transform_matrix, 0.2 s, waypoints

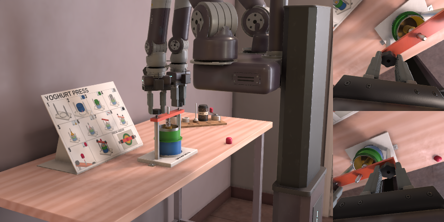R 369 -174 198, 0 0 -100, -17 -98 0, 33. L 369 -11 198, 0 0 -100, -72 -69 0, 33. Base. Camera -441 1308 506, 49 -85 -20, -86 -50 0
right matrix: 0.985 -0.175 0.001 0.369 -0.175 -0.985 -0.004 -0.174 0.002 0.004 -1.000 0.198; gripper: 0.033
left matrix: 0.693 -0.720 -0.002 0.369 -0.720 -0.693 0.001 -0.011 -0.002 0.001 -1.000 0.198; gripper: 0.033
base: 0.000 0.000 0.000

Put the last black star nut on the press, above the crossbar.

right matrix: 0.985 -0.175 0.003 0.368 -0.175 -0.985 -0.004 -0.173 0.004 0.003 -1.000 0.187; gripper: 0.023
left matrix: 0.689 -0.725 0.002 0.369 -0.725 -0.689 -0.001 -0.011 0.002 -0.001 -1.000 0.187; gripper: 0.000
base: 0.000 0.001 -0.001
